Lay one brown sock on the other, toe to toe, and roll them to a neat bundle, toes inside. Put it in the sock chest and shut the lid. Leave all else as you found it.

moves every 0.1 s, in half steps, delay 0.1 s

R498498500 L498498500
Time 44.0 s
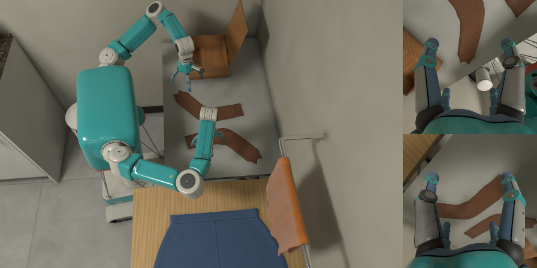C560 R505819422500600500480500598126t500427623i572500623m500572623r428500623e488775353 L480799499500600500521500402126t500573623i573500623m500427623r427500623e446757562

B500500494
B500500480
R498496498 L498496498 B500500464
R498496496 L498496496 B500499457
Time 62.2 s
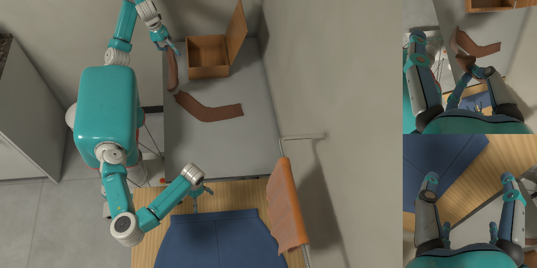C560 R490819358500600500492500600126t500427623i572500623m500572623r428500623e436770310 L458762512529596498567481572000t500509624i588500615m500497617r412500615e419736575

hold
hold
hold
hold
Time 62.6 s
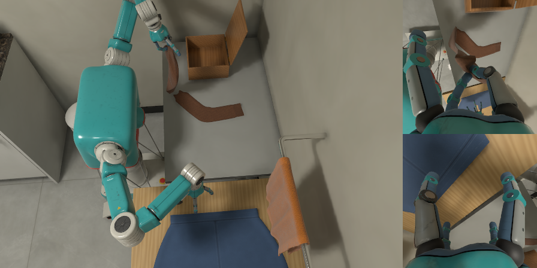C560 R490819358500600500492500600126t500427623i572500623m500572623r428500623e436770310 L458762512529596498567481572000t500509624i588500615m500497617r412500615e419736575

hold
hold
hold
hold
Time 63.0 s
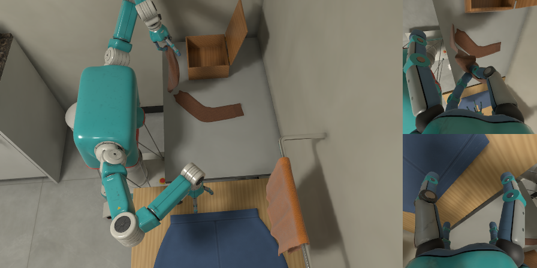C560 R490819358500600500492500600126t500427623i572500623m500572623r428500623e436770310 L458762512529596498567481572000t500509624i588500615m500497617r412500615e419736575

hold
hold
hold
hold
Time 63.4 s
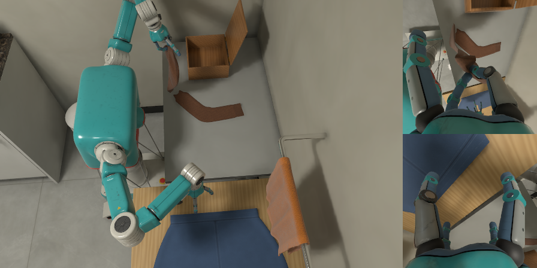C560 R490819358500600500492500600126t500427623i572500623m500572623r428500623e436770310 L458762512529596498567481572000t500509624i588500615m500497617r412500615e419736575

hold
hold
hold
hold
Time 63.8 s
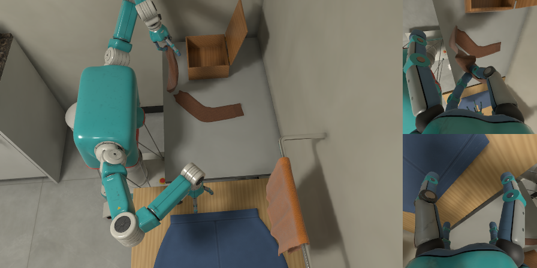C560 R490819358500600500492500600126t500427623i572500623m500572623r428500623e436770310 L458762512529596498567481572000t500509624i588500615m500497617r412500615e419736575

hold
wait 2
L500500500
L504504498
L507512495
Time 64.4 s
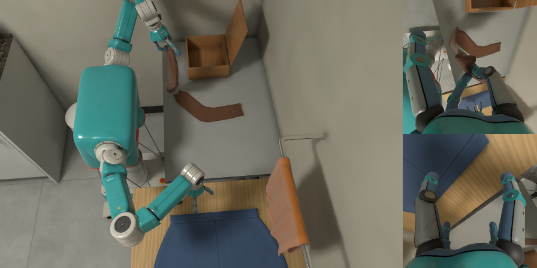C560 R490819358500600500492500600126t500427623i572500623m500572623r428500623e436770310 L459762512529596498567481572000t500509624i588500615m500497617r412500615e419737575

L513518492
L519522488502502500500
L524526481502506500500
L533528472504512499500
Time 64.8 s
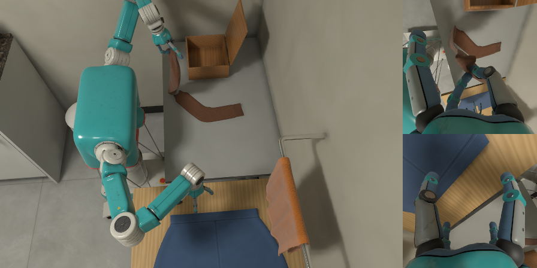C560 R490819358500600500492500600126t500427623i572500623m500572623r428500623e436770310 L462767510529596499567480571000t500509624i588500615m500497617r412500615e423737574

L540530463506516499500
L545534456508520499500
L547534456508522499500
L549536455508522499500
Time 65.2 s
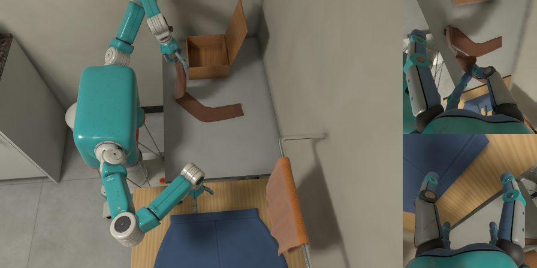C560 R490819358500600500492500600126t500427623i572500623m500572623r428500623e436770310 L471774501529596500576477561000t500509624i588500615m500497617r412500615e433736567

L550540453510522499500e550500453
L554544451510522499500
L558548448510524499500
L560552450510524499500
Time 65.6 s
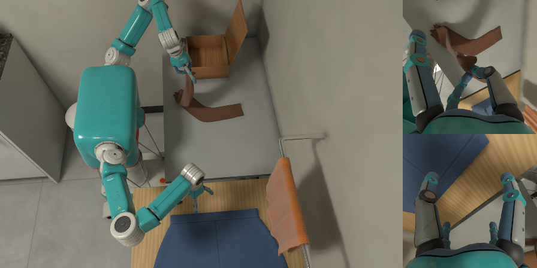C560 R490819358500600500492500600126t500427623i572500623m500572623r428500623e436770310 L483784491529596502585473545000t500509624i588500615m500497617r412500615e445738556

L562554452510524499500
L565554453510522499500
L567556457510522499500
L570562467510518497500
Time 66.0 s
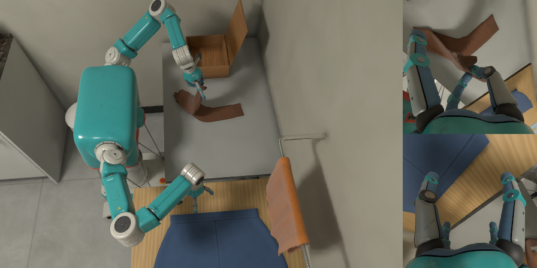C560 R490819358500600500492500600126t500427623i572500623m500572623r428500623e436770310 L498796481530595505591470528000t500509624i588500615m500497617r412500615e457744545

L570564479507514495500
L568566493
L567568505501502496500
L566572512501498494500
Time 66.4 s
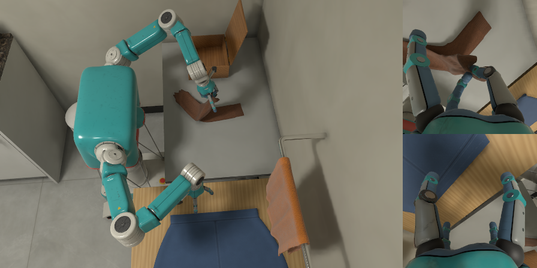C560 R490819358500600500492500600126t500427623i572500623m500572623r428500623e436770310 L513811478532595506593468518000t500509624i588500615m500497617r412500615e465754538

L564570512e522542485
L560568514499498496500
L557566517499498494500
L553566517
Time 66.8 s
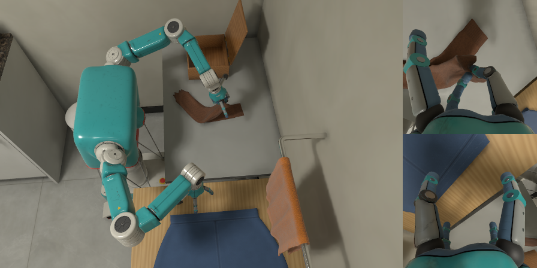C560 R490819358500600500492500600126t500427623i572500623m500572623r428500623e436770310 L527826481534594507592465519000t500509624i588500615m500497617r412500615e470764535

L550562516501500496500
L548562514501500496500
L542556513501500496500
L532540512499500496500
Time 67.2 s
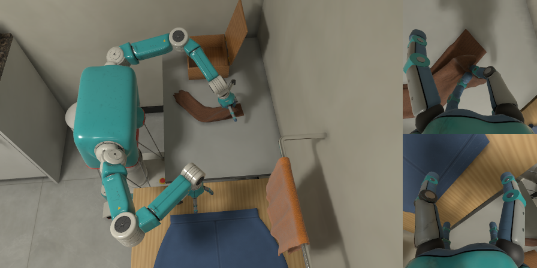C560 R490819358500600500492500600126t500427623i572500623m500572623r428500623e436770310 L539841485537593508591462519000t500509624i588500615m500497617r412500615e473774532

L521524507
L508512503
hold
L498496500
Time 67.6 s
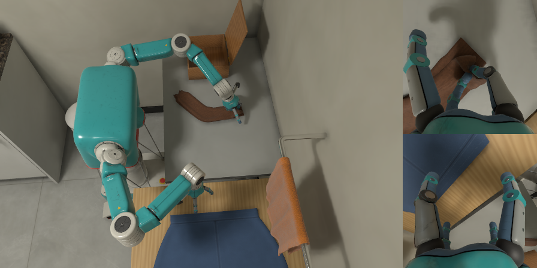C560 R490819358500600500492500600126t500427623i572500623m500572623r428500623e436770310 L543846486538592508590461519000t500509624i588500615m500497617r412500615e474777531

hold
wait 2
Lt500511498i488500507m500490506r512500507
Li486500507r514500507
Lt500514500i487500506r513500506
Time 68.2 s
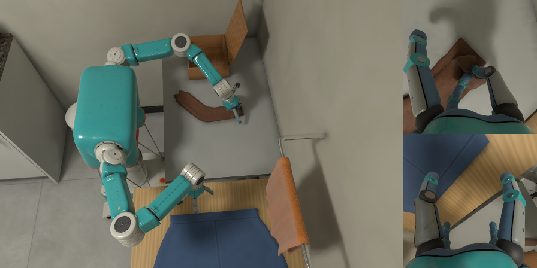C560 R490819358500600500492500600126t500427623i572500623m500572623r428500623e436770310 L543846486538592508590461519005t500513623i582500618m500495619r418500618e474777531

Lt500512501i491500503r509500503
Li492500502r508500502
hold
Lt500502500
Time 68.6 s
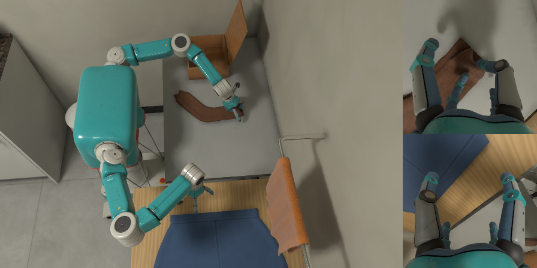C560 R490819358500600500492500600126t500427623i572500623m500572623r428500623e436770310 L543846486538592508590461519026t500527623i570500623m500488623r430500623e474777531

hold
hold
L500486500
L498472500
L488454504500506502500
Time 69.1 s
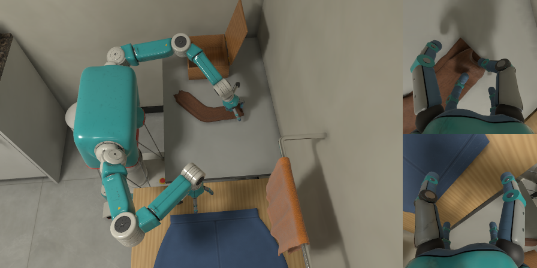C560 R490819358500600500492500600126t500427623i572500623m500572623r428500623e436770310 L543844486538592508590461519027t500528623i568500623m500487623r432500623e473776532

L475442509502512504500
L454438520503522508500
L433442529504530514500
L418456535504536516500
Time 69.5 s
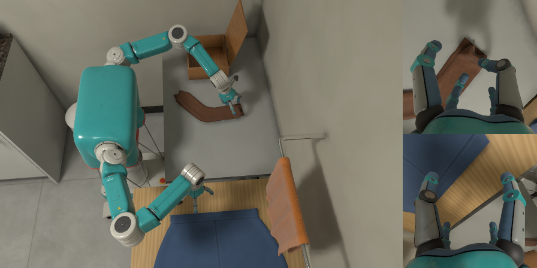C560 R490819358500600500492500600126t500427623i572500623m500572623r428500623e436770310 L533832490533594504594466504027t500528623i568500623m500487623r432500623e469767541

L406468540506540515500
L397482544506540517500e459472572
L393492546504540518500
L389498547504540518500
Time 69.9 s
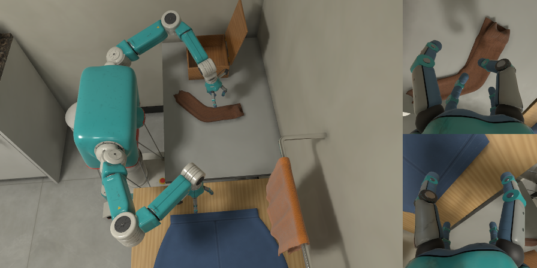C560 R490819358500600500492500600126t500427623i572500623m500572623r428500623e436770310 L512828498523597500594478475027t500528623i568500623m500487623r432500623e460762557

L387500547504540518500
L389500545506540517500
L389500547506540517500
L395500544504540518500e448494549
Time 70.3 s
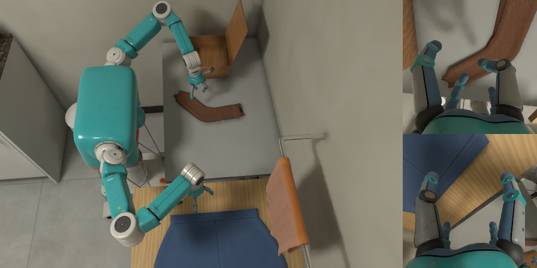C560 R490819358500600500492500600126t500427623i572500623m500572623r428500623e436770310 L487828508510599498584491447027t500528623i568500623m500487623r432500623e449761571

L402500541504536516500e451492539
L425498530504526512500
L450498521503518510500
L477498509
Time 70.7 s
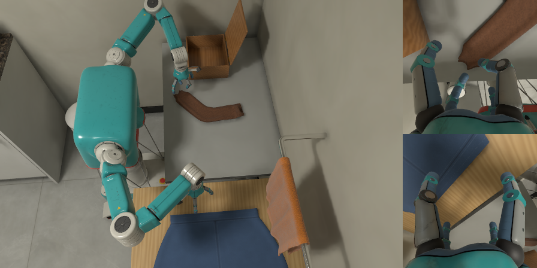C560 R490819358500600500492500600126t500427623i572500623m500572623r428500623e436770310 L470829515501600500572499430027t500528623i568500623m500487623r432500623e440760578

hold
L500498500500500500500
L500498500
L498500500
L496512501498500498500
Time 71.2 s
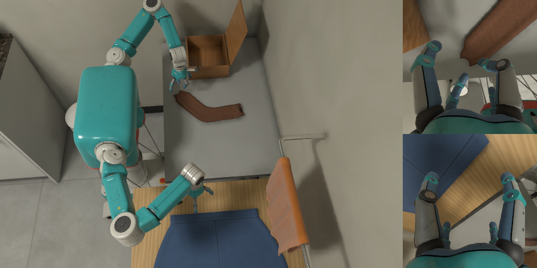C560 R490819358500600500492500600126t500427623i572500623m500572623r428500623e436770310 L469829515500600500571500430027t500528623i568500623m500487623r432500623e440760579

L492528501498500496500
L488552502495500495500
L484570502495500495500
L484570504495500495500
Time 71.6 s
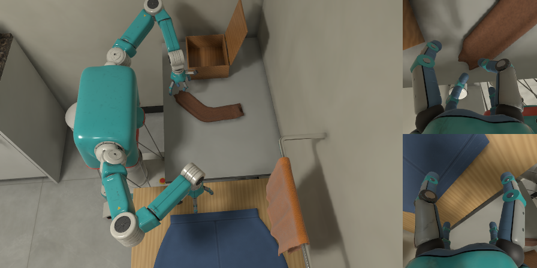C560 R490819358500600500492500600126t500427623i572500623m500572623r428500623e436770310 L467840515503600497571496430027t500528623i568500623m500487623r432500623e440765581

L490558501496500497500
L494544501
L498534500e511514494
L500522500
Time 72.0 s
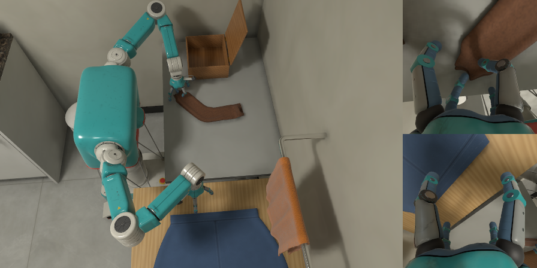C560 R490819358500600500492500600126t500427623i572500623m500572623r428500623e436770310 L466851516504600495571493430027t500528623i568500623m500487623r432500623e442770581

L500512500
L498508500
hold
hold
Lt500498501m500502501
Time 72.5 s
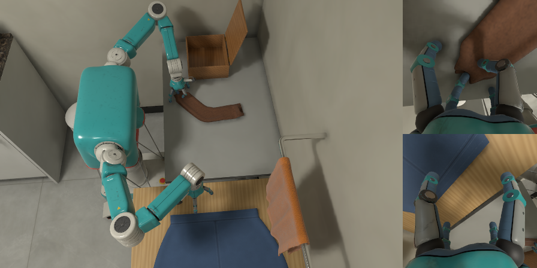C560 R490819358500600500492500600126t500427623i572500623m500572623r428500623e436770310 L466852515505600495571493430024t500527622i568500623m500489621r432500623e442771581

Lt500490503m500508498
Lt500483498
Lt500481496
Lt500478492
